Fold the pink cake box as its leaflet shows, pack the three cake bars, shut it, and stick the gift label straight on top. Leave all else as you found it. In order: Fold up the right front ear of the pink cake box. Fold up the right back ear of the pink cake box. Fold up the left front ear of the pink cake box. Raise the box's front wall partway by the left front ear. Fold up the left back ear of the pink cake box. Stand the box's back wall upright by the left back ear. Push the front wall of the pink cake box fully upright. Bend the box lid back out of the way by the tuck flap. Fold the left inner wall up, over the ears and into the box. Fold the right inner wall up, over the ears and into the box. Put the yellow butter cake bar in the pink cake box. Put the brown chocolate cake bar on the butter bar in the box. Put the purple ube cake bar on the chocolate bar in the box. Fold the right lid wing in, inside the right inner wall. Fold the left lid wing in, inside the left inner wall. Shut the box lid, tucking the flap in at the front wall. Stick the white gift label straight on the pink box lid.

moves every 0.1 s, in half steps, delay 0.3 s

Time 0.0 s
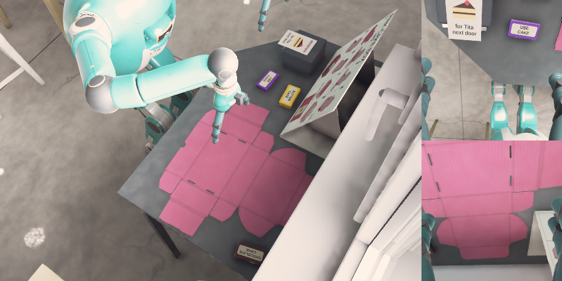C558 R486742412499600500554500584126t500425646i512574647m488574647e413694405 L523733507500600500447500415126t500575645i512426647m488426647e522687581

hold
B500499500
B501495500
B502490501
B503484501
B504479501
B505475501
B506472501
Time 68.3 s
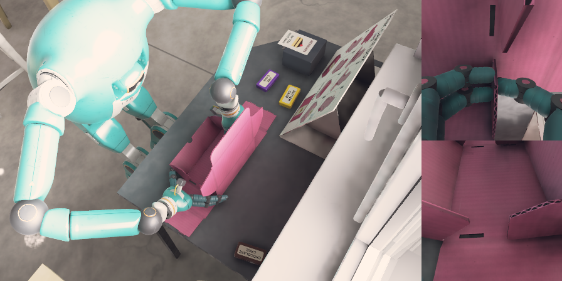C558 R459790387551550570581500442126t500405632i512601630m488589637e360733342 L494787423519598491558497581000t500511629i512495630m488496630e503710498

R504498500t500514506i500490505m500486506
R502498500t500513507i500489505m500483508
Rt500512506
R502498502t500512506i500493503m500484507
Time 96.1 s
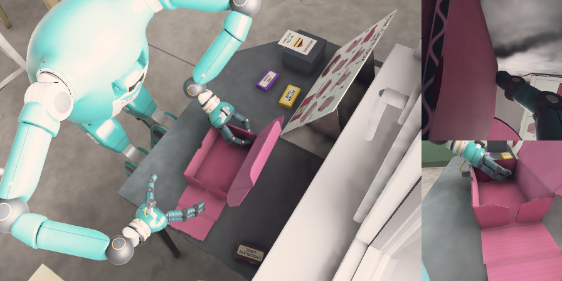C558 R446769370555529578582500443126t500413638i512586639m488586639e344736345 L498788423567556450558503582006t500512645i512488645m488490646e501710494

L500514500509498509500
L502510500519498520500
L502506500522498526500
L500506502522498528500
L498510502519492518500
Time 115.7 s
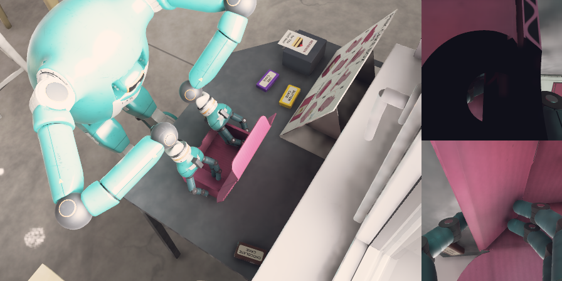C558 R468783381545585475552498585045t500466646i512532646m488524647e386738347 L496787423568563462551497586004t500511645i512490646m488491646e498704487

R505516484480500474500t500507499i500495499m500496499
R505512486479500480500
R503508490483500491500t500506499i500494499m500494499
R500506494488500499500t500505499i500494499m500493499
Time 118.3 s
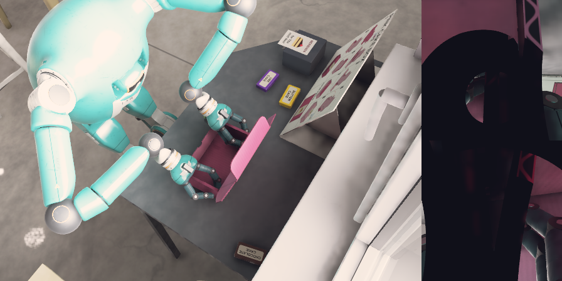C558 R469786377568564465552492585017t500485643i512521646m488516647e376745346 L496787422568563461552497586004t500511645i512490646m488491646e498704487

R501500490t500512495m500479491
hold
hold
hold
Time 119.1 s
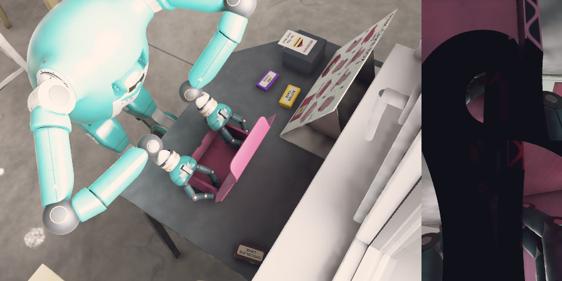C558 R469786377569564465552489585011t500487642i512516645m488514646e375745346 L496787422568563461552497586004t500511645i512490646m488491646e498704487

R501500492489502507500
R501500492487502509500
R501500490487502509500
R499500490485502509500
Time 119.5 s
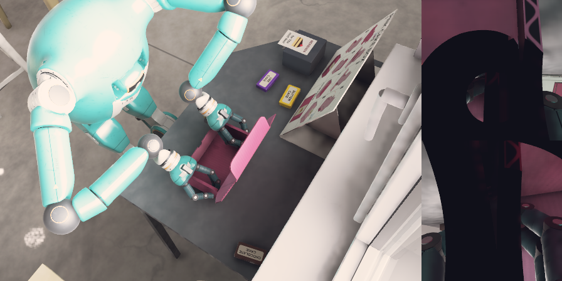C558 R469786377568564463552494585010t500488642i512515645m488513646e376745346 L496787422568563461552497586004t500511645i512490646m488491646e498704487

R499502488485502509500
R499502488491502507500
hold
hold
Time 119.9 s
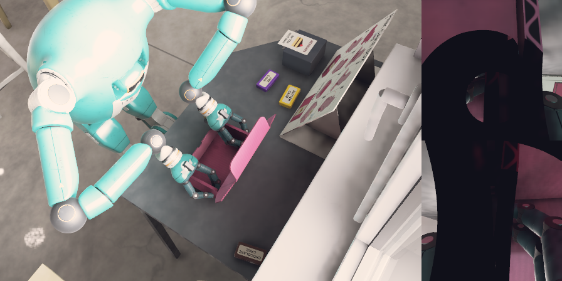C558 R469786377564564457552504585010t500488643i512516645m488513646e380745347 L496787422568563461552498586004t500511645i512490646m488490646e498704487

R501500490498502494500t500509496i500491497m500483493
R500496494497502486500t500506497i500494498m500485494
R500494494497502482500t500503499i500496499m500487496
R502496496497502484500t500502499i500498500m500489496
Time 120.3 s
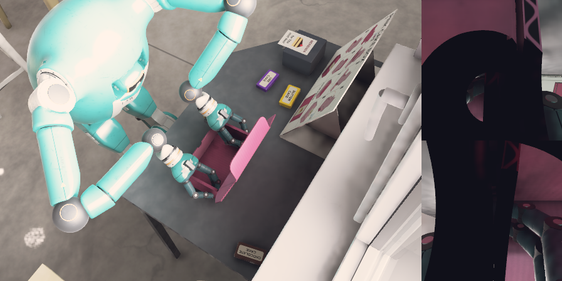C558 R469786377565563457552505585010t500488643i512516645m488513646e380746347 L496787422568563461552498586004t500511645i512490646m488490646e498704487

R502504496499502490500t500501499i500499500m500490496
R502514496t500501499i500501500
R502522496t500501500m500491497e498508502
R500528496i500502501m500492497e496510502
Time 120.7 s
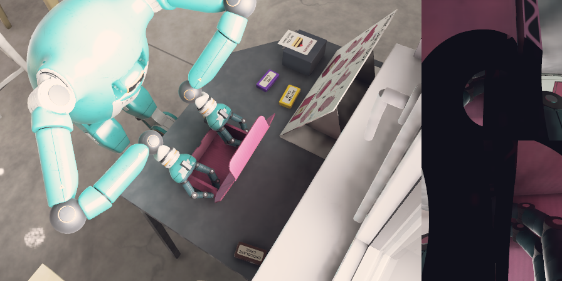C558 R469785377570556456553500585011t500486643i512516645m488512646e378748347 L496787422568562461552497586004t500511645i512490646m488490646e497704487

R500534494496500496500i500498500m500492498
R500538494
R500538494i500497499
Rm500493498
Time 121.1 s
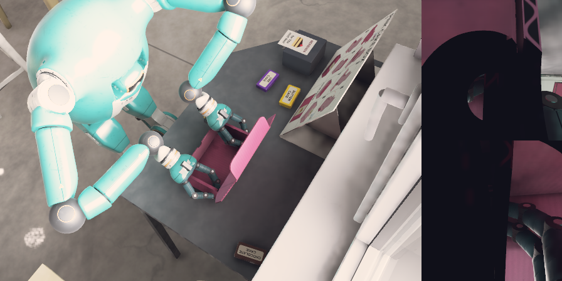C558 R469786377570557458552499585012t500485644i512517646m488512646e378747347 L496787422568563461552497586004t500511645i512490646m488491646e498704487

hold
R501536492493504491500
hold
hold
R501538492
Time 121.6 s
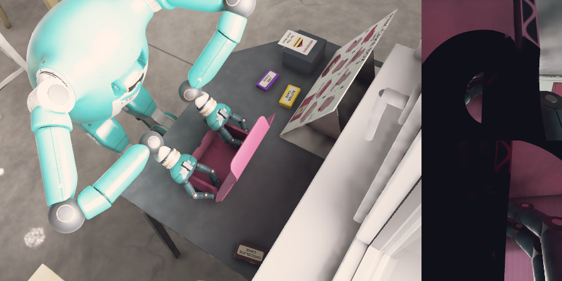C558 R469786377570558458552499586012t500485644i512515645m488512647e378747347 L496787423568563461551497586004t500511645i512490646m488491646e498704487

Lm500517492
R501540492
hold
R499542492
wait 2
R499526492492504495500t500507497i500495498m500489496
R500514494492504499500t500514494i500489496m500483493
R503504492492504505500t500517492i500487495m500481492
R502500494493504513500t500517492i500487495m500480492
R503502492495504518500
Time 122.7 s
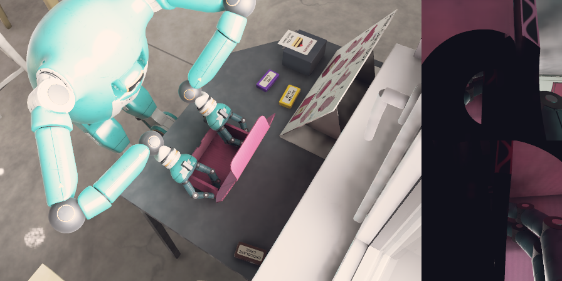C558 R469786377568560458552500586011t500486644i512515645m488512647e379747347 L496787423568563462551497586004t500511645i512490646m488491646e498704487

R503502492499502518500m500482492
R501502492509502509500t500516493i500491497m500482492
R499502490518502497500
R497504488521502492500
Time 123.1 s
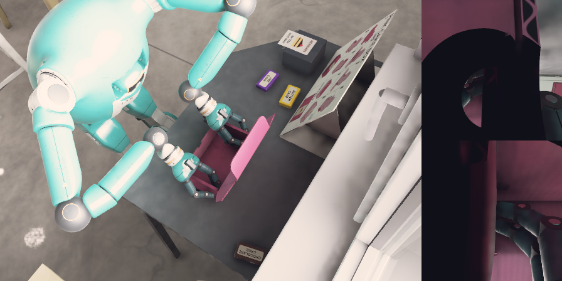C558 R469786377561566456552508585004t500488643i512510644m488509646e383745348 L496787423568563461551497586004t500511645i512490646m488491646e498704487

R497504486521502490500
R497504486521502490500
R497504486519502489500t500513493m500478491
R497504488515502493500
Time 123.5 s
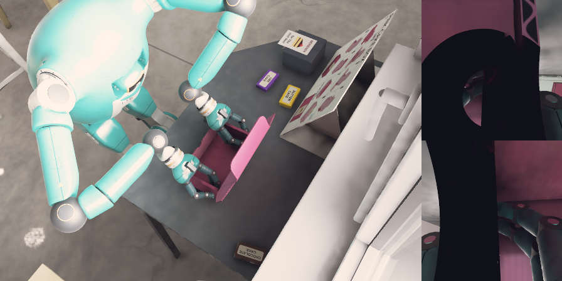C558 R469786376563569464552497585004t500490643i512511645m488510646e377744346 L496787423568563461551497586004t500511645i512490646m488491646e497704487

R499504488508502497500m500476489
R501504490504502500500
hold
hold
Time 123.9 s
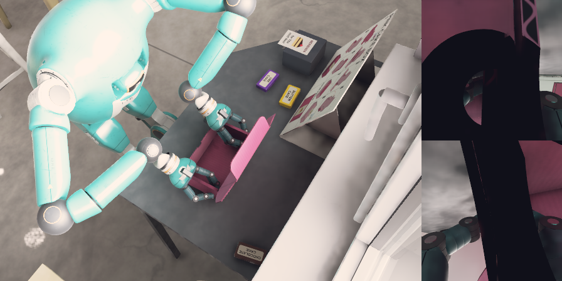C558 R469786376568568472551483584004t500491643i512511645m488512647e371743345 L496787422568563461551497586004t500511645i512490646m488491646e497704487

R500504494488504501500t500510495i500492496m500479491
R502502498474506502500t500506497i500495498m500482493e535514509
R504500500470506500500t500504499i500497499m500484494
R504500500470504496500t500503499i500499499m500486495
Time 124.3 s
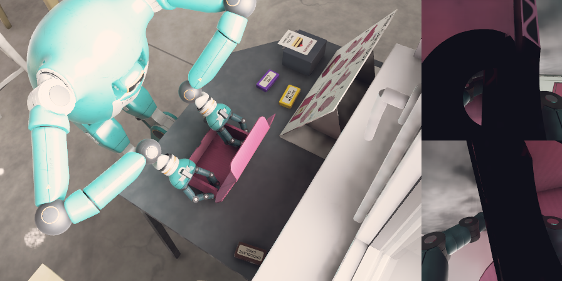C558 R469786376568567470551486585004t500490643i512511645m488512647e372744345 L496787422568563461552497586004t500511645i512490646m488491646e497704487

R502502498479502492500t500502499i500500499m500488495
R502508498487502491500i500501500m500489496
R502516498492502493500t500501499
R500524496m500490496
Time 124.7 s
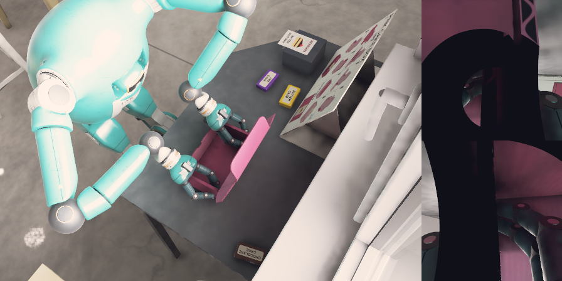C558 R469786376569558457553501585006t500488644i512512645m488511647e378747347 L496787422568562461551497586004t500511645i512490646m488491646e497704487

R500530496m500492497
R500534496
R500534496i500499500m500491497
hold
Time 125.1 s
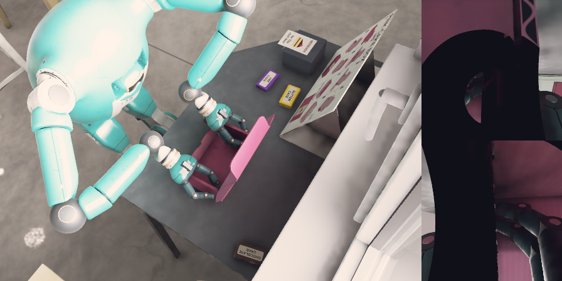C558 R469786376569557456552502585007t500487643i512512645m488510647e378748347 L496787422568562461551497586004t500511645i512490646m488491646e497704487

Rm500492497
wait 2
R500530494t500501500m500496499 L506512504t500490495i500508497m500509496
R500526496t500501500m500500501 L506508502t500501500i500501500m500501500
R500512496495502490500t500498500i500502500m500502500 L508496501493500487500t500502500i500499500m500499500
R502496498497502490500t500497500i500503500m500503499 L512480497489502487500t500503500i500498500m500498500
R504474500502502498500t500496500i500505500m500504499 L514460497496502502500t500503500i500497500m500497500
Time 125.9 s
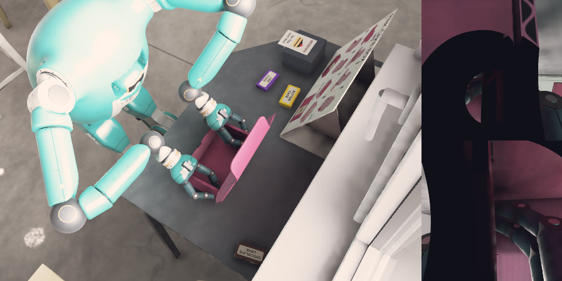C558 R469787377569559457552502585007t500487644i512511645m488510648e378748348 L496787423568563461551497586005t500511645i512490646m488490646e498704487

R502450500507500509500t500491501i500509501m500512499 L510440503507502519500t500507500i500492500m500491500
R490434499518498523500t500483501i500518501m500521499 L499430516517502533500t500515500i500484500m500482499e501418564
R476432496525500534500t500476501i500524501m500525499 L496434528521504542500t500522500i500478500m500479499e498418578
R460442475528512532500t500472501i500528501m500526500 L520454546521504542500t500527500i500475500m500475500
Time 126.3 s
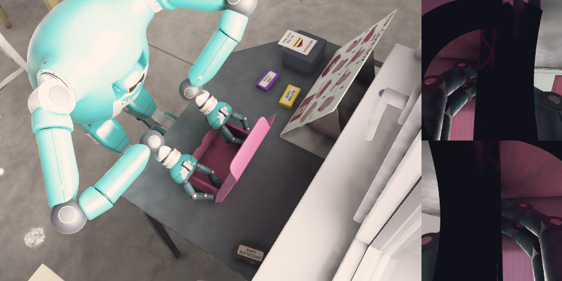C558 R470783377567561458553500585014t500483644i512515645m488514647e379744346 L498781422567562459552499585011t500515645i512487646m488487647e499698493

R446458450526524522500t500473501i500529501m500527500 L551480562519502536500t500528500i500471500m500472500
R439478429521536512500t500476500i500526500m500524500 L573500572518500529500t500528500i500473500m500471500
R444490415516544505500i500516499m500517499e433458489 L579508572516498525500i500479500
R463496405514548503500t500491499i500508499 L580512575516498523500
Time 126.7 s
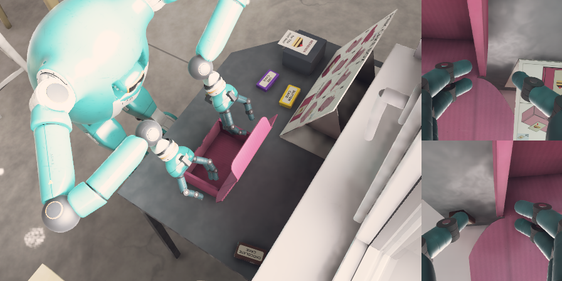C558 R464772375553578467556497583060t500460646i512538647m488538647e379733344 L499770428548582468554502584053t500536645i512466647m488466646e499686506

R488496399514548501500 L580512575516500521500e501510558
R520498399514546501500 L582514575516500521500e500512546
R546498403512542501500t500501500 L581512573516500521500
R561502410510540503500t500501500 L573512566515500519500
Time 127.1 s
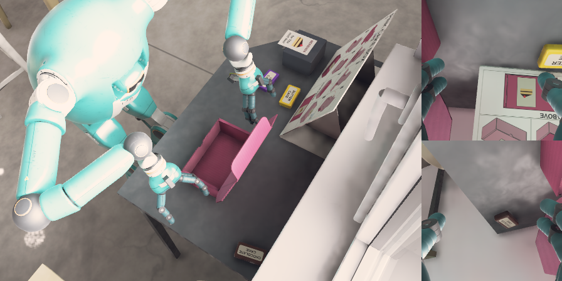C558 R452768355536586464581490558109t500436646i512562647m488562647e364723341 L517771446529594480553502585108t500563646i512438647m488438647e501688528

R571504417510542501500 L560508555511500515500
R587510441510542501500 L534506531507500509500
R599516466510542501500 L511504511
R607522490510540501500
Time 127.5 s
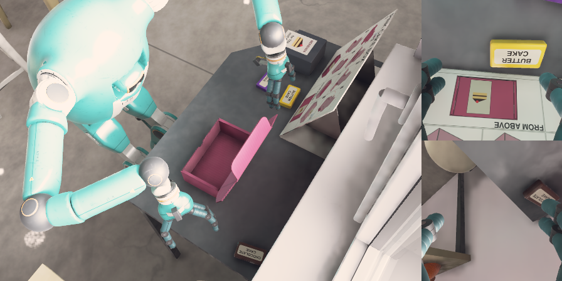C558 R461768334524590463595487529109t500436645i512563646m488562646e378727343 L533774461514598490552501585109t500564646i512437647m488438647e502692534

R608526504508536501500
R595524511506530500500 L500500500
R575518512504526500500
R544510507502514500500
